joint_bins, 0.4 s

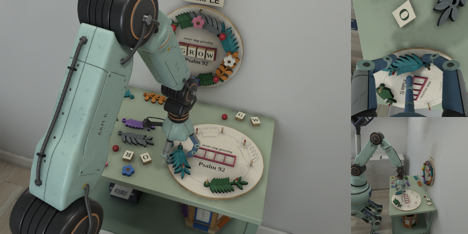R joints 13 22 118 3 30 2, 389 -101 42, 0 -1 -100, 95 -30 1, 63, tips 0 -39 146, 35 20 146, -34 20 146. Torso joints 231. Base. Camera -280 -272 812, 72 19 -67, 29 -96 4

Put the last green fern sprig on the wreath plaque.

88 126 115 116 143 122 116 128 127 129 128 128 128 128 128 128 128 128 128 128
